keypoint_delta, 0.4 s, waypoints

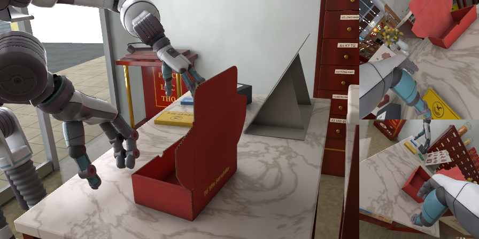R -152 322 596, 22 97 -14, 52 0 86, 60, tips 21 18 153, 30 98 155, 6 98 154. L -8 361 1171, 16 98 8, -73 6 68, 119, tips 21 14 152, 30 -130 154, 6 -130 154. Base. Camera 482, -2 36 93, 100 6 0

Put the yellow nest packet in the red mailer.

R500500500t500500500i500500500m500500500 L492511540456497472503508540t500499501i500500500m500500499 B500500500
